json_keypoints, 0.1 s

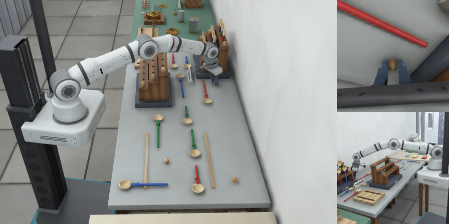R 707 481 866, 19 17 -97, -66 75 1, 18. Base. Camera 722 -1274 1969, -12 79 -60, 99 16 0
{"arm": {"points": [683.9, 460.0, 982.1, 719.3, 466.6, 866.0, 694.1, 495.2, 866.2]}, "base": [0.0, 0.0, 0.000]}

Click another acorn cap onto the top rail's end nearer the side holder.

{"arm": {"points": [684.1, 460.1, 983.7, 713.6, 473.4, 867.7, 700.2, 488.5, 867.8]}, "base": [0.2, 0.0, 0.000]}
